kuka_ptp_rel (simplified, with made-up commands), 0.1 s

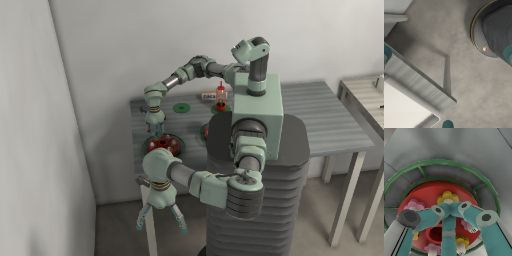R joints 65 52 -82 99 -136 96 -11, 470 -303 71, 0 1 -100, -87 -49 0, 0, tips 0 -4 146, 6 6 148, -7 5 147. L joints 4 110 0 128 -101 98 -84, 300 424 317, 0 0 -100, 0 -100 0, 142, tips 0 82 147, 71 -41 147, -71 -41 147. Torso joints 485. Base. Camera 96 1287 1352, 10 -79 -61, -99 -11 -2

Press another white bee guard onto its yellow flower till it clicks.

R: PTP_REL {A1 0.17, A2 0.88, A3 0.05, A4 1.88, A5 -0.23, A6 0.52, A7 0.75}
L: PTP_REL {A1 1.17, A2 -0.22, A3 -0.99, A4 0.19, A5 -0.19, A6 0.23, A7 -0.23}
